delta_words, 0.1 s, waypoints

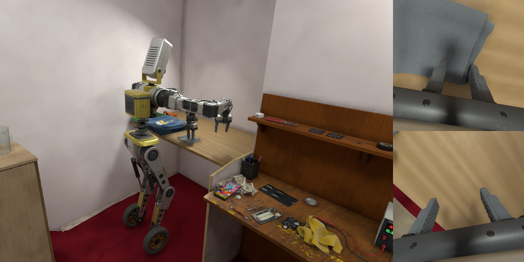R 208 513 1565, -5 98 17, 96 0 28, 70. L -7 635 1703, 6 100 -6, 71 -9 -70, 36. Base. Camera 1492, 2 32 95, 100 -6 0

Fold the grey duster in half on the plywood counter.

R right 0 L down 14 tipnear 1 tipright 1 B500500500
